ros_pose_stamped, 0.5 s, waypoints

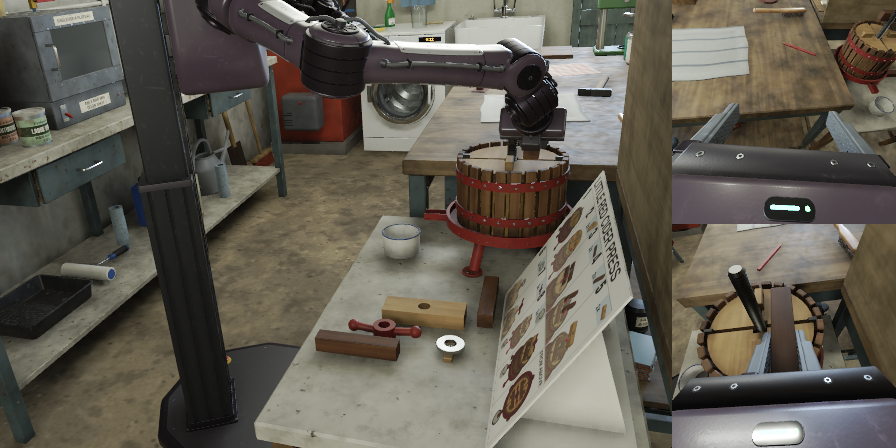R 609 -307 275, 43 70 -57, 85 -53 -1, 27. L 483 370 378, 63 -53 -58, -64 -77 0, 110. Base. Camera 26 -1342 624, 16 90 -40, 98 -21 -7
right_pose: {position: {x: 0.6093, y: -0.3068, z: 0.2751}, orientation: {x: -0.775, y: -0.428, z: -0.405, w: 0.227}}
right_gripper: {position: 0.0274}
left_pose: {position: {x: 0.4831, y: 0.3704, z: 0.3780}, orientation: {x: 0.834, y: -0.304, z: 0.433, w: 0.157}}
left_gripper: {position: 0.1100}
base: {forward: 0.0000, left: 0.0000, turn_left: 0.000}

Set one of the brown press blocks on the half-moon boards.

right_pose: {position: {x: 0.6362, y: -0.2555, z: 0.2672}, orientation: {x: -0.768, y: -0.443, z: -0.400, w: 0.231}}
right_gripper: {position: 0.0155}
left_pose: {position: {x: 0.4826, y: 0.3711, z: 0.3781}, orientation: {x: 0.833, y: -0.304, z: 0.434, w: 0.157}}
